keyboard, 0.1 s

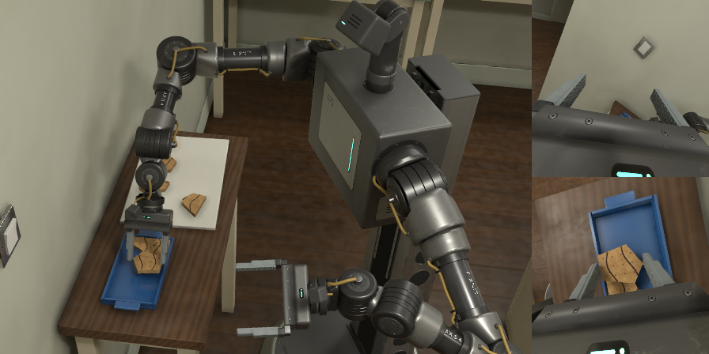R -240 1270 1189, -5 87 -50, -100 0 9, 72. L 1 990 829, -100 7 -3, -6 -43 90, 110. Camera 1325, 3 64 77, 100 -4 0

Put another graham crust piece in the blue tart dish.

R> f2 x3
